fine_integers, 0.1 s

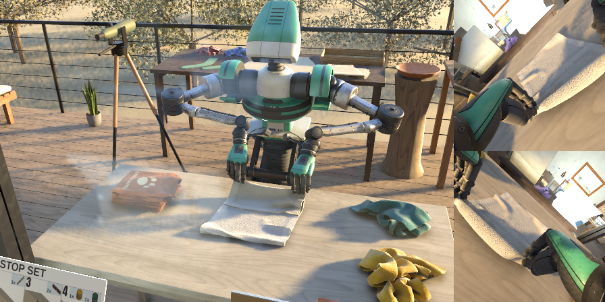R 463 -38 877, 10 2 -99, 99 12 10, 0, tips 17 37 125, 22 53 126, 5 51 124, -13 47 122, -27 49 109. L 484 181 874, 9 -2 -100, -98 19 -9, 0, tips 17 -37 124, 22 -51 126, 3 -46 125, -13 -47 122, -27 -49 109. Base. Camera 1860 401 1733, -84 -30 -45, -32 95 -4
46275,-3757,87708,20407,22984,1269,43,1666,3663,12491,2150,5290,12641,468,5121,12384,-1274,4727,12187,-2701,4912,10890,48421,18060,87414,-19612,23817,-1063,0,1654,-3679,12404,2207,-5147,12604,255,-4640,12467,-1278,-4701,12190,-2733,-4901,10923,0,0,0

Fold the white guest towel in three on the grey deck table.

47864,-3770,89749,20534,22954,1003,0,2106,7803,10164,1851,2763,11392,491,4269,11915,-1257,4742,12164,-2707,4967,10889,49523,18088,89267,-19831,23885,-763,0,2043,-7680,10191,1776,-2586,11312,565,-3601,11855,-1282,-4714,12198,-2745,-4972,10922,4,0,-1
